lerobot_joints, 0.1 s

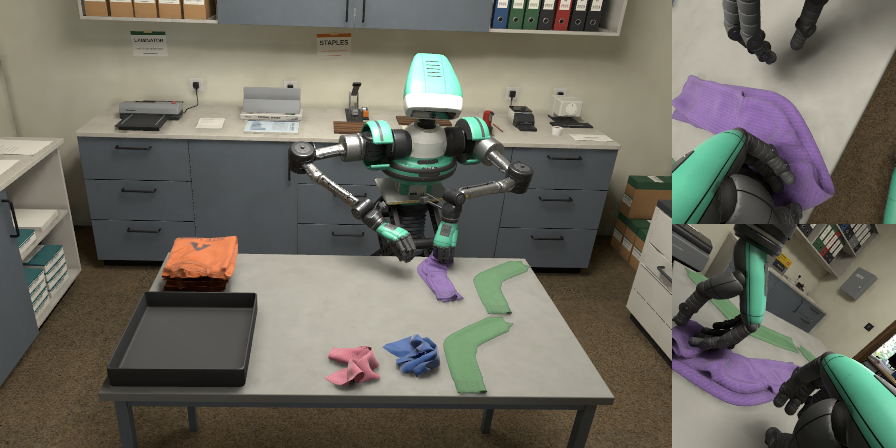R joints 90 85 -101 120 99 -15 -22, 491 -220 55, 28 25 -93, 68 63 38, 21, tips 15 29 124, 21 65 125, 4 65 125, -13 65 122, -28 68 110. L joints 88 14 -87 90 73 -81 36, 448 -65 30, -34 27 -90, -69 58 44, 17, tips 15 -31 125, 21 -63 125, 4 -63 125, -12 -63 122, -27 -65 110. Torso joints 216. Base. Camera 2092 -903 1012, -87 23 -44, 25 97 3
{"right_j1.pos": 90.0, "right_j2.pos": 84.9, "right_j3.pos": -101.2, "right_j4.pos": 119.9, "right_j5.pos": 98.6, "right_j6.pos": -14.7, "right_j7.pos": -22.4, "right_grip.pos": 21, "right_thumb_x.pos": 15.2, "right_thumb_y.pos": 29.3, "right_thumb_z.pos": 124.1, "right_index_x.pos": 20.9, "right_index_y.pos": 64.8, "right_index_z.pos": 125.3, "right_middle_x.pos": 4.0, "right_middle_y.pos": 64.9, "right_middle_z.pos": 125.1, "right_ring_x.pos": -12.8, "right_ring_y.pos": 65.1, "right_ring_z.pos": 121.8, "right_little_x.pos": -27.9, "right_little_y.pos": 67.6, "right_little_z.pos": 109.5, "left_j1.pos": 88.0, "left_j2.pos": 14.1, "left_j3.pos": -87.3, "left_j4.pos": 89.6, "left_j5.pos": 73.2, "left_j6.pos": -80.6, "left_j7.pos": 36.2, "left_grip.pos": 18, "left_thumb_x.pos": 14.8, "left_thumb_y.pos": -30.6, "left_thumb_z.pos": 124.7, "left_index_x.pos": 21.4, "left_index_y.pos": -62.7, "left_index_z.pos": 125.4, "left_middle_x.pos": 4.2, "left_middle_y.pos": -62.7, "left_middle_z.pos": 124.9, "left_ring_x.pos": -12.5, "left_ring_y.pos": -63.3, "left_ring_z.pos": 121.8, "left_little_x.pos": -27.3, "left_little_y.pos": -65.4, "left_little_z.pos": 109.5, "t1.pos": 216.1, "forward.pos": 0.0, "left.pos": 0.0, "turn_left.pos": 0.0}

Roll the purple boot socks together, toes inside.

{"right_j1.pos": 90.1, "right_j2.pos": 84.9, "right_j3.pos": -101.2, "right_j4.pos": 119.9, "right_j5.pos": 98.6, "right_j6.pos": -14.8, "right_j7.pos": -22.4, "right_grip.pos": 22, "right_thumb_x.pos": 15.3, "right_thumb_y.pos": 29.9, "right_thumb_z.pos": 124.4, "right_index_x.pos": 20.9, "right_index_y.pos": 65.2, "right_index_z.pos": 125.7, "right_middle_x.pos": 3.7, "right_middle_y.pos": 65.5, "right_middle_z.pos": 125.9, "right_ring_x.pos": -12.8, "right_ring_y.pos": 65.0, "right_ring_z.pos": 121.8, "right_little_x.pos": -27.9, "right_little_y.pos": 67.4, "right_little_z.pos": 109.5, "left_j1.pos": 87.8, "left_j2.pos": 15.4, "left_j3.pos": -87.6, "left_j4.pos": 92.1, "left_j5.pos": 72.2, "left_j6.pos": -80.5, "left_j7.pos": 37.5, "left_grip.pos": 20, "left_thumb_x.pos": 14.9, "left_thumb_y.pos": -30.3, "left_thumb_z.pos": 124.8, "left_index_x.pos": 21.8, "left_index_y.pos": -64.4, "left_index_z.pos": 125.9, "left_middle_x.pos": 4.2, "left_middle_y.pos": -64.6, "left_middle_z.pos": 125.9, "left_ring_x.pos": -12.5, "left_ring_y.pos": -63.4, "left_ring_z.pos": 121.9, "left_little_x.pos": -27.3, "left_little_y.pos": -65.5, "left_little_z.pos": 109.5, "t1.pos": 216.0, "forward.pos": 0.0, "left.pos": 0.0, "turn_left.pos": 0.0}
